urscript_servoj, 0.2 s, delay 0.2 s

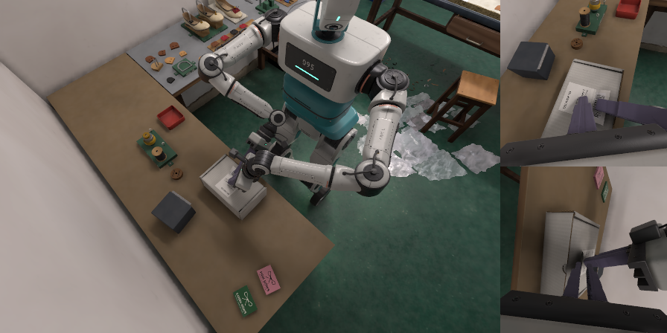R joints 88 8 -121 116 -162 93 33, 494 -4 107, 86 4 -50, 50 3 87, 14. L joints 83 29 -94 92 -97 52 1, 541 2 99, 24 -45 -86, -89 -46 -1, 0. Torso joints 373. Base. Camera 738 379 990, -29 -37 -88, -72 69 -5
servoj([1.5305, 0.1412, -2.1064, 2.0331, -2.8191, 1.6181, 0.5682]) # right
rq_move(227) # right
servoj([1.4466, 0.5068, -1.6402, 1.6018, -1.7015, 0.9138, 0.0201]) # left
rq_move(255) # left
set_torso([0.373])
set_base([0.000, 0.000, 0.0000])

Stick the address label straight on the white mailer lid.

servoj([1.5872, 0.1161, -2.1141, 2.1078, -2.7615, 1.6712, 0.6187]) # right
servoj([1.4403, 0.5006, -1.6422, 1.5883, -1.6951, 0.9150, 0.0111]) # left
set_torso([0.372])
set_base([0.000, 0.000, 0.0003])
